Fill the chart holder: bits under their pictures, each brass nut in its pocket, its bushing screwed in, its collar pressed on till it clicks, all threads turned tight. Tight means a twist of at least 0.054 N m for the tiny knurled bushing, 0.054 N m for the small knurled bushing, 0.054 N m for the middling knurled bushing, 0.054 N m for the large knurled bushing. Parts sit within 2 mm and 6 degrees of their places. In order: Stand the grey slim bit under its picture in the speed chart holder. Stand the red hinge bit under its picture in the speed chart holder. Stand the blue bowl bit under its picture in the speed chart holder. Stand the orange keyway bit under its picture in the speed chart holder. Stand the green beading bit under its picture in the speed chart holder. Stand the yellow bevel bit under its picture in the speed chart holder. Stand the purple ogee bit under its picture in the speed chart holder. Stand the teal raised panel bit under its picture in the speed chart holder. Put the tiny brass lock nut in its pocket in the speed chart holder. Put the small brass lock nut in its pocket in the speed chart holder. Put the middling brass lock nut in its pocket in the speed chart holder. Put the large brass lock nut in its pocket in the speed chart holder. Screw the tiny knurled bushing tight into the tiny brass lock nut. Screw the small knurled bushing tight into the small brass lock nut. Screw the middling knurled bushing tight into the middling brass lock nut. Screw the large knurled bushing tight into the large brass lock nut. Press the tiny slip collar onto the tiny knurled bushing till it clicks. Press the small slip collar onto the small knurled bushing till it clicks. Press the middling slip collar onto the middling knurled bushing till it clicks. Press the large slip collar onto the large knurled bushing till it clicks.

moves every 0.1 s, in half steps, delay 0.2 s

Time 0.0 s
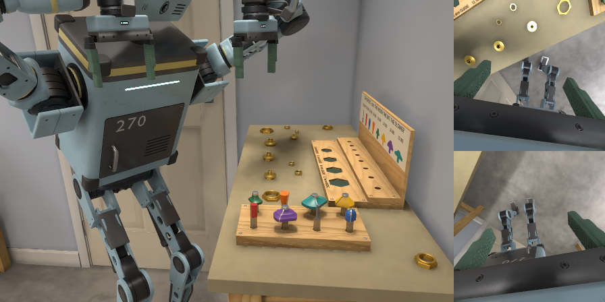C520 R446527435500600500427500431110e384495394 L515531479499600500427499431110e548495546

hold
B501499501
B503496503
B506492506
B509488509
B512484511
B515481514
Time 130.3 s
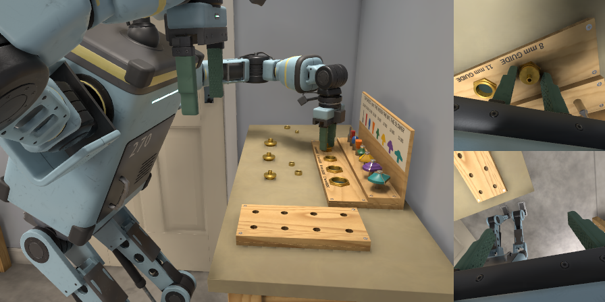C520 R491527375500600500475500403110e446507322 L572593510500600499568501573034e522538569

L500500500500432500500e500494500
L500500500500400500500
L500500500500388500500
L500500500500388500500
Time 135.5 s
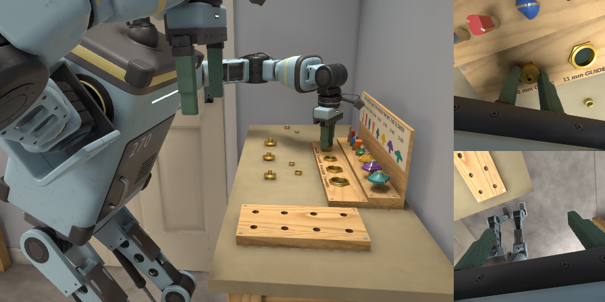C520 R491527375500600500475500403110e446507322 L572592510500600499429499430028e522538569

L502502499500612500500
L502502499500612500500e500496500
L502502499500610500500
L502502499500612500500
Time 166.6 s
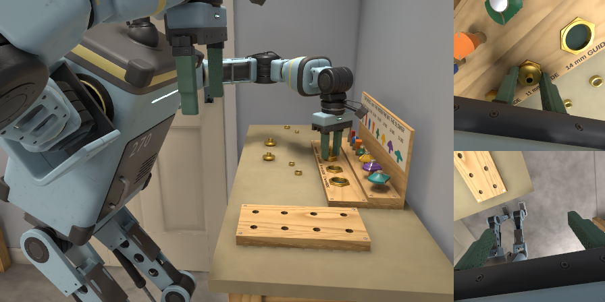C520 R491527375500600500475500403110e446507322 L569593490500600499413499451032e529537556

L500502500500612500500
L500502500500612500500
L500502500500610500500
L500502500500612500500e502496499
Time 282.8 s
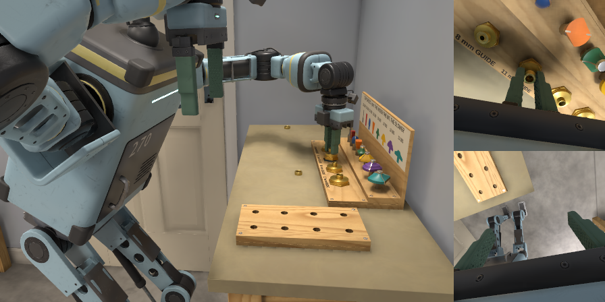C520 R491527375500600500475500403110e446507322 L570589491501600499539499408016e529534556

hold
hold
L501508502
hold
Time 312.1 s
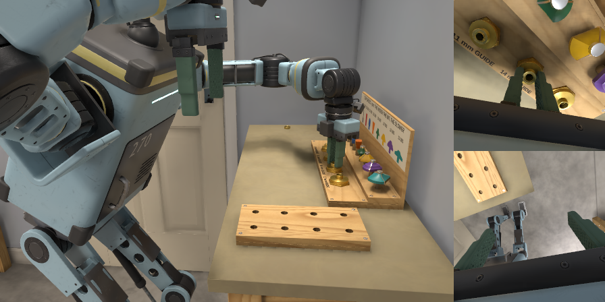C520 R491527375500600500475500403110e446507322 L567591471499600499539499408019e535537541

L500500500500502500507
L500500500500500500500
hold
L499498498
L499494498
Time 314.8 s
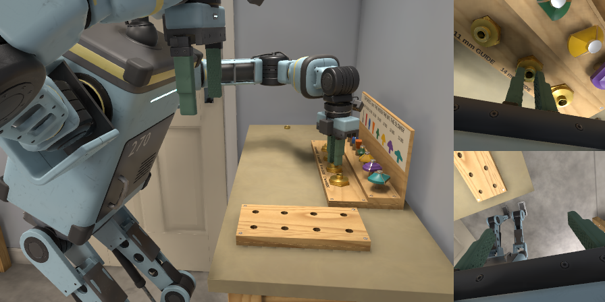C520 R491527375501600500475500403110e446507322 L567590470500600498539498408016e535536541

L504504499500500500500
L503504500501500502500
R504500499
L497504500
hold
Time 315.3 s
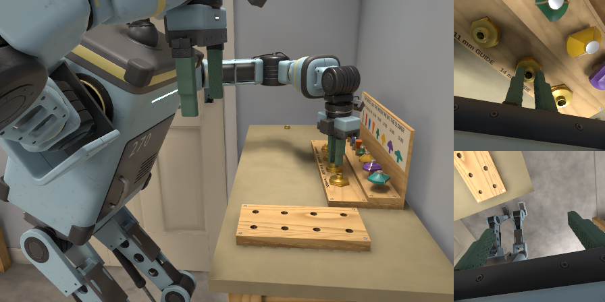C520 R492527375500600500475500403110e446507322 L567590470500600499539499408016e535536541

hold
L495486511500502503500
L494472526
L495474558
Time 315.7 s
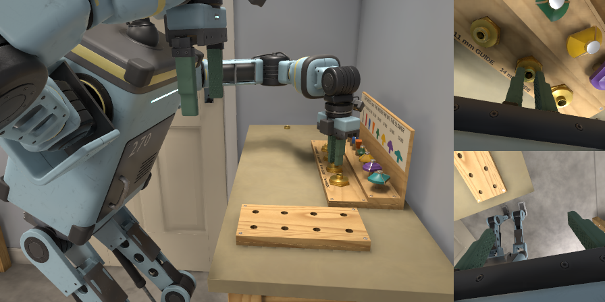C520 R491527375500600500475500403110e446507322 L567590470500600499539499408016e535536541

L491490587500500500521
L489500604e463496588
L488502607
L488500607
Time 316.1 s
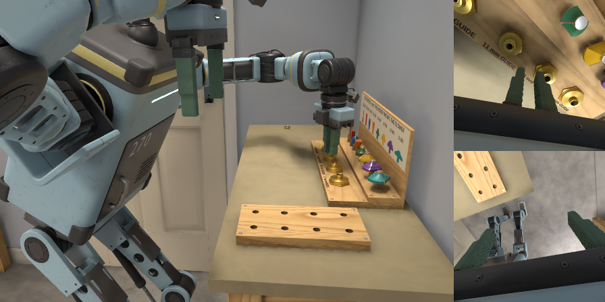C520 R491527375500600500475500403110e446507322 L566585482499600499538499408018e532535551

L489500604
L489500604
L488502607
L487502605
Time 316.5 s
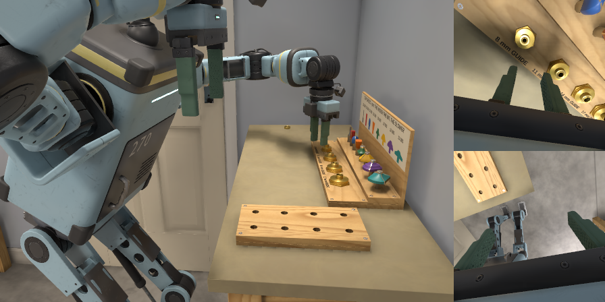C520 R491527375500600500475500403110e446507322 L563586505500600499538499408037e521535570

L489500604e439494556
L489500604e437490553
L490500606
L488502607
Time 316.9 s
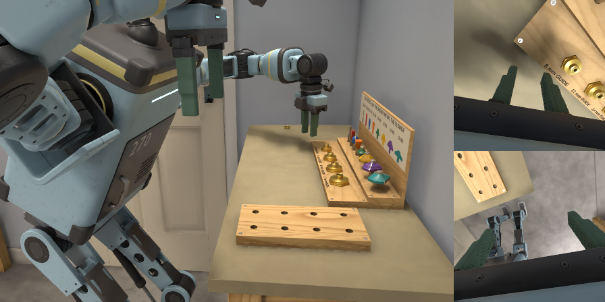C520 R491527375500600500475500403110e446507322 L561586527500600499538499408037e508535584

L490502606
L488504607
L489502604
L489502604
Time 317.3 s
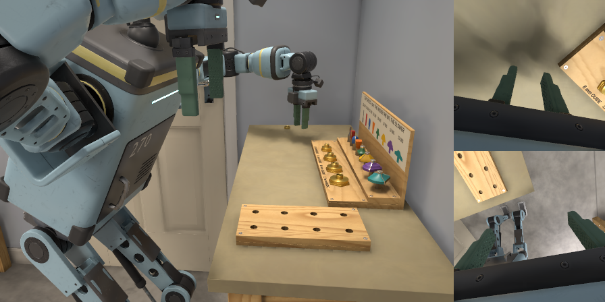C520 R491527375500600500475500403110e446507322 L559586547500600499538499408037e495535593

L489502604
L489502604
L490504596
L492514567
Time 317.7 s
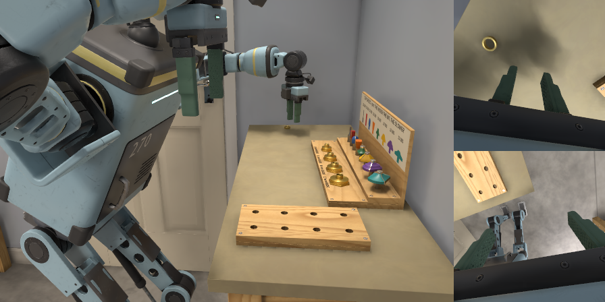C520 R491527375500600500475500403110e446507322 L556587573500600499538499408037e484535598

L495522538
L499516516
L501506504
hold
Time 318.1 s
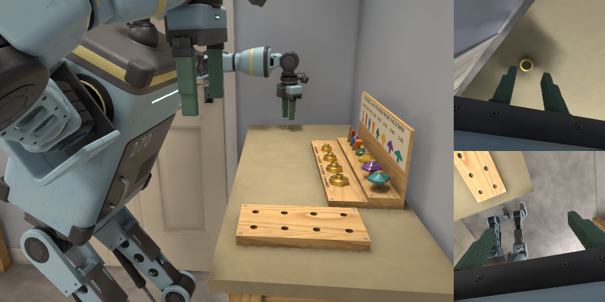C520 R491527375500600500475500403110e446507322 L555589588500600499538499408037e479535600

hold
hold
hold
L502500499
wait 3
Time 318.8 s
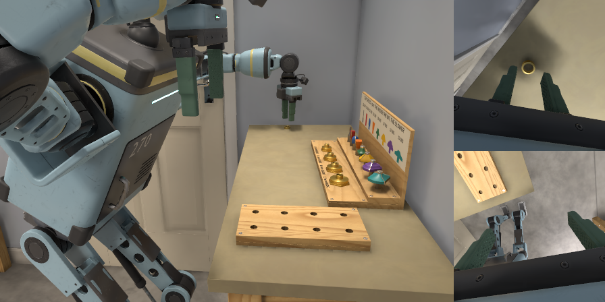C520 R491527375500600500475500403110e446507322 L555590589500600499538499408037e479535600

L497518500
L494536499
L496540501
L498534501
L498520501
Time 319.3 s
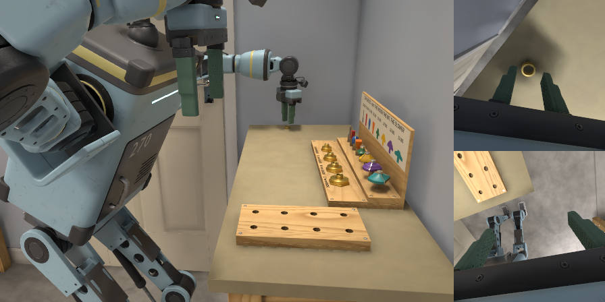C520 R491527375500600500475500403110e446507322 L555593589500600499538499408037e479535600

hold
hold
L500500500500500500463
hold
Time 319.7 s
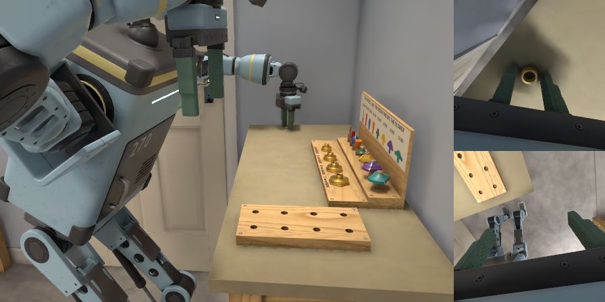C520 R491527375500600500475500403110e446507322 L554598589500600499539499408037e478536600

hold
hold
hold
hold
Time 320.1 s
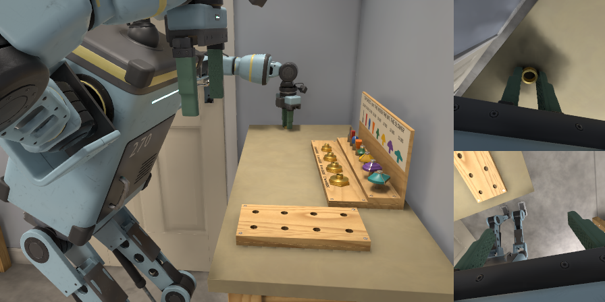C520 R491527375500600500475500403110e446507322 L554598589500600499539499408022e478536600

L501482487
L502466469502500499500
L506464437502500496500
L508472405502500496500
L511476391502500496500
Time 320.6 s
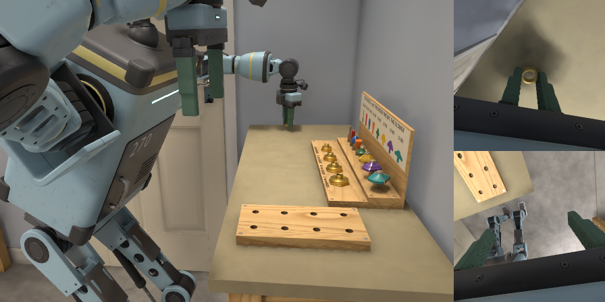C520 R491527375500600500475500403110e446507322 L554594584501600500539499408022e479535600

L510480390502500496500
L508480388501500494500e547496483
L507480389501500494500e552490480
L508482388501500494500e558494471
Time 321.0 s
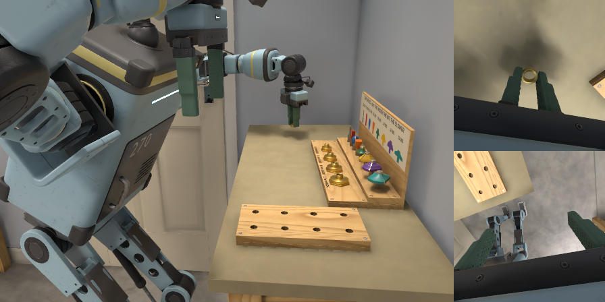C520 R491527375500600500475500403110e446507322 L556589561504600502539500408022e485536597

L508488388502500496500e564498466
L508490388502500496500
L510490387501502494500
L510492387501500494500
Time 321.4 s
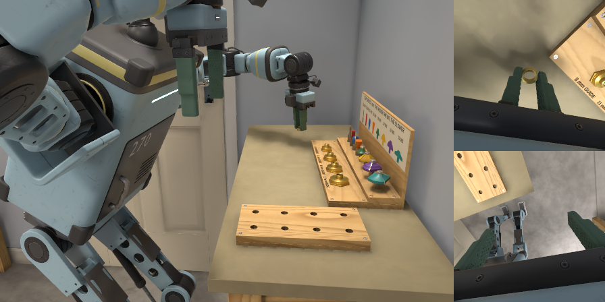C520 R491527375500600500475500403110e446507322 L557586540507600503539500408022e497535591

L508492388501500494500
L508492388501500494500
L508494388501500494500e567494422
L508494388503500493500e562490419
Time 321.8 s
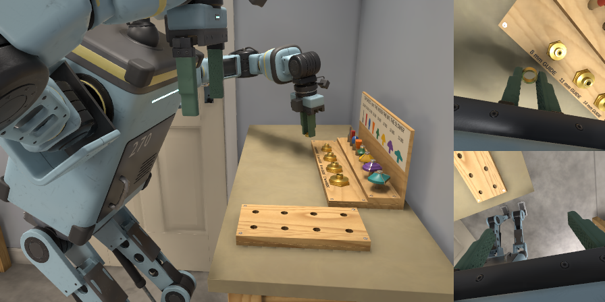C520 R491527375500600500475500403110e446507322 L559584516511599504539500408022e513534579

L508494388e560494408
L510496390502500496500e553496403
L510498390501500494500e544496404
L508498388503500493500e538494399
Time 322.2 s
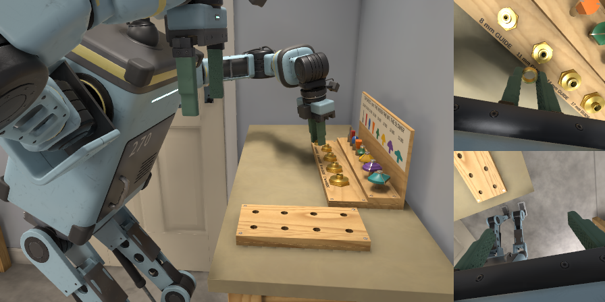C520 R491527375500600500475500403110e446507322 L561583489515599506539500408022e527533561

L507500389503500493500e531496396
L508500391501502494500e523494395
L507502397501502494500
L507510424
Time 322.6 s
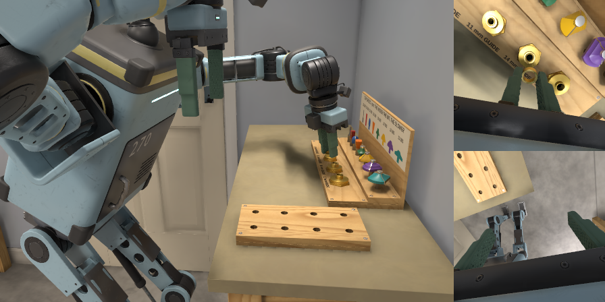C520 R491527375500600500475500403110e446507322 L562582465519598508539500408022e536532538

L503522456500500497500
L503516483
hold
hold
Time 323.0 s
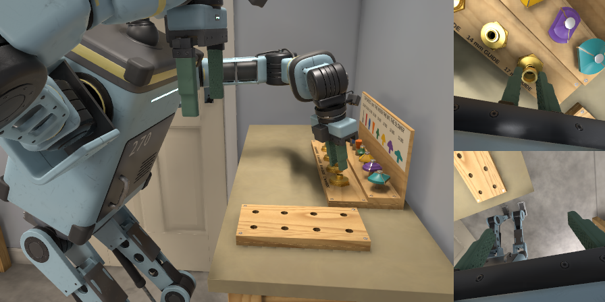C520 R491527375500600500475500403110e446507322 L563585451521597509539500408022e538533522

hold
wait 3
L498500501
hold
hold
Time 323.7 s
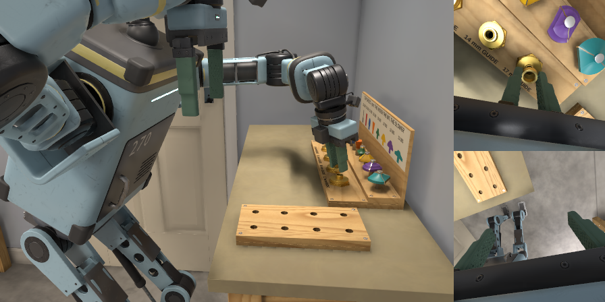C520 R491527375500600500475500403110e446507322 L564585451521597509539500408022e538533521

hold
L501502502
L501506502
L503510500
L502512499
L500512500
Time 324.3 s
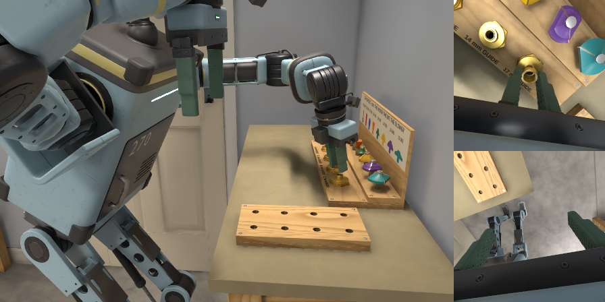C520 R491527375500600500475500403110e446507322 L563586451521597509539500408022e538534521

L500512500
L500510500
L503508500
L506504501
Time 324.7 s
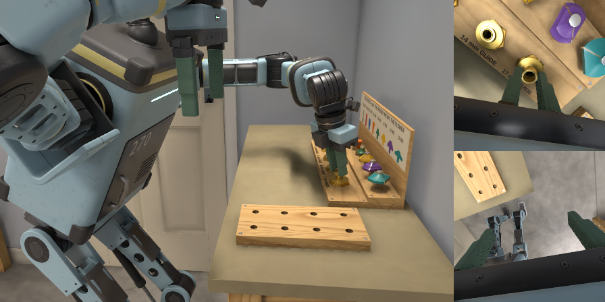C520 R491527375500600500475500403110e446507322 L564588451521597509539500408022e538535521

L507504503
hold
L505500504496498508500
L505500504491498519500
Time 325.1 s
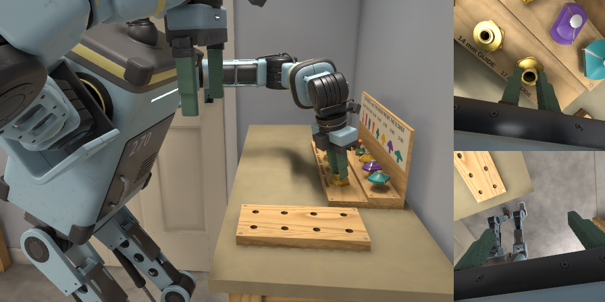C520 R491527375500600500475500403110e446507322 L564589451521597509538500408022e538536521

L504502502489500525500
L504502502488500528500
L503504500491500521500
L501506502
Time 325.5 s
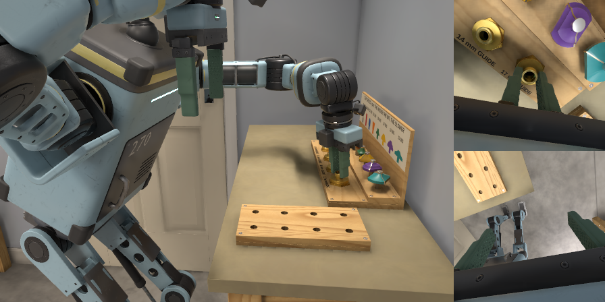C520 R491527375500600500475500403110e446507322 L564589451509600503539500408022e538537523

L501506502
L500506500
hold
L500502500
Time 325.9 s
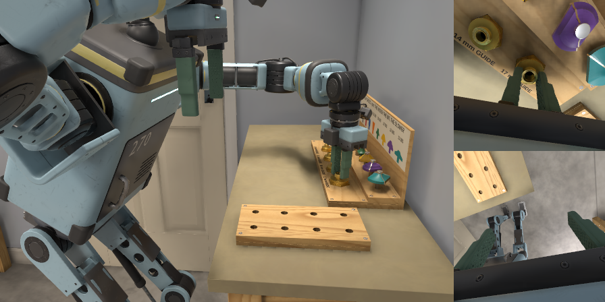C520 R491527375500600500475500403110e446507322 L564590451499600499538499408022e538539523

hold
hold
L500500500500500500510
L500500500500500500507
hold
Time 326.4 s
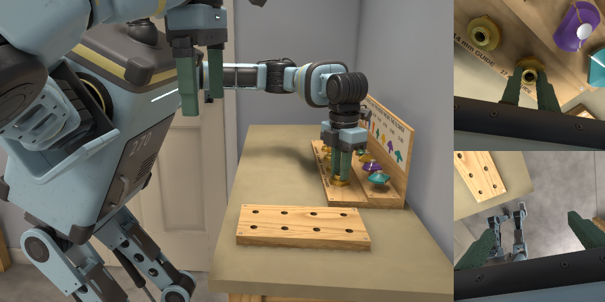C520 R491527375500600500475500403110e446507322 L564591451499600499539500408022e538540523

hold
hold
L500496500
L501492502
L501488502
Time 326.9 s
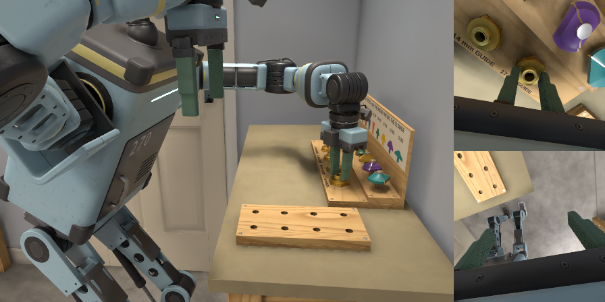C520 R491527375500600500475500403110e446507322 L564591451499600499539500408029e538540523

L500488500
hold
hold
L500500500500500500490
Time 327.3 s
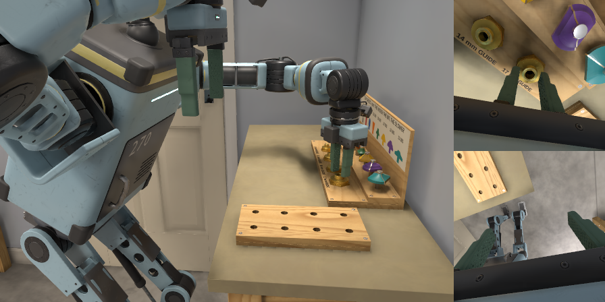C520 R491527375500600500475500403110e446507322 L565589451500600499539500408029e538539523

hold
hold
hold
hold
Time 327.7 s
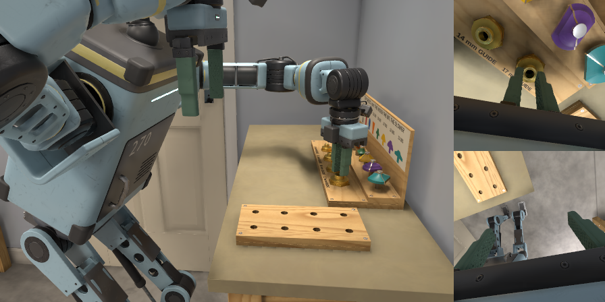C520 R491527375500600500475500403110e446507322 L565588451500600499539500408019e538539523

L500504500
L500508500
L500512500
L500510500
L500514500
L500520500e500502503
